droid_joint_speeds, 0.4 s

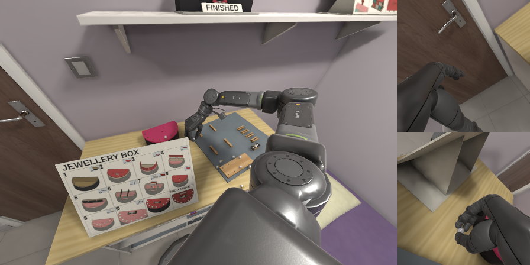R joints 76 83 -88 96 -57 61 108, 387 -394 135, 0 1 -100, 32 95 1, 6, tips 15 35 124, 24 55 125, 6 58 125, -10 42 60, -21 40 54. L joints 86 40 -57 45 82 -74 -27, 658 376 281, -1 0 -100, -89 45 1, 96, tips 15 13 123, 23 -104 125, 6 -106 126, -10 -40 66, -21 -39 59. Torso joints 314. Base. Head -47 43. Camera 61 -62 629, 48 -53 -70, -73 -68 2

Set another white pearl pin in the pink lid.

[0.07, -0.74, 0.09, -0.62, -0.05, 0.26, -0.09, 1.00, 0.001, 0.003, 0.001, 0.000, 0.000, 0.000, 0.000, -0.003, -0.002, 0.000, 0.000, 0.000, 0.000, 0.000, 0.000, 0.00, 0.00, 0.00, 0.01, 0.00, 0.00, 0.00, 0.00, 0.000, 0.000, 0.000, 0.000, 0.000, 0.000, 0.000, 0.000, 0.000, 0.000, 0.000, 0.000, 0.000, 0.000, 0.000, 0.000, 0.000, 0.000, 0.000, 0.00, 0.00]
